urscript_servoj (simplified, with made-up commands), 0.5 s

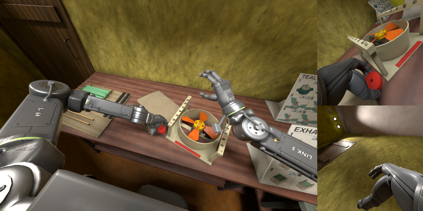R joints 51 59 -65 133 -43 -30 108, 496 -60 1147, 70 61 -36, 29 21 93, 64, tips 13 1 105, 20 78 105, 5 78 105, -8 34 56, -18 33 50. L joints 81 48 -115 119 36 -37 69, 434 80 860, -10 -15 -98, -84 54 0, 41, tips 12 -12 105, 20 -66 106, 5 -65 105, -8 -36 48, -18 -35 43. Torso joints 746. Base. Head 14 49. Camera 129 19 1413, 64 16 -75, 24 -97 0
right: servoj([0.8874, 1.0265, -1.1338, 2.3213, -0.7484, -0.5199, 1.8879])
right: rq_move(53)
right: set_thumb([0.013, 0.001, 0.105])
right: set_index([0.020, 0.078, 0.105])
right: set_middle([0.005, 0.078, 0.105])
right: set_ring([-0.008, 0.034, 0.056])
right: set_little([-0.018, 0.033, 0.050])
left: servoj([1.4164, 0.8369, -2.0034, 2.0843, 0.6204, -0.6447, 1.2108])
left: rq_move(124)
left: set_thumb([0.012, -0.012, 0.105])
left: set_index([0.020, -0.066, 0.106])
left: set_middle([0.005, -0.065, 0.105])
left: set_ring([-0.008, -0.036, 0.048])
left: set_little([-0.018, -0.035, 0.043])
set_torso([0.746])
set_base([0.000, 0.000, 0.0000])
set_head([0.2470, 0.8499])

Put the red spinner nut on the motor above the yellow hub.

right: servoj([0.8555, 0.9050, -1.1189, 2.2108, -0.8089, -0.3615, 1.9509])
right: rq_move(52)
right: set_little([-0.018, 0.032, 0.050])
left: servoj([1.6146, 0.9803, -2.1485, 1.9812, 1.7481, -0.2273, 0.4216])
left: rq_move(172)
left: set_thumb([0.014, -0.030, 0.101])
left: set_index([0.019, -0.056, 0.104])
left: set_middle([0.005, -0.057, 0.103])
left: set_ring([-0.009, -0.036, 0.048])
left: set_little([-0.018, -0.034, 0.043])
set_torso([0.747])
set_base([0.000, 0.000, -0.0002])
